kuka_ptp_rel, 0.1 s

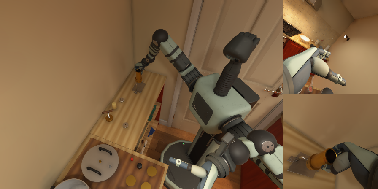R joints 146 27 -67 120 -24 16 1, 271 -599 174, 1 1 -100, 50 -86 0, 38, tips 10 15 104, 17 67 105, 2 63 105, -11 59 102. L joints 157 65 78 119 75 30 56, 500 311 631, 90 -44 1, -44 -90 5, 81, tips 13 10 103, 18 -89 104, 3 -89 105, -11 -90 102. Torso joints 823. Base. Camera 610 388 1078, -23 -62 -75, -94 34 0

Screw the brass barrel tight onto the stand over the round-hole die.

R: PTP_REL {A1 -2.69, A2 -2.96, A3 3.83, A4 -0.48, A5 7.55, A6 -3.80, A7 15.07}
R: GRIP(23.1)
R: SET_thumb({thumb_x -0.6, thumb_y -0.9, thumb_z 1.0})
R: SET_middle({middle_x -0.4, middle_y 1.7, middle_z 0.9})
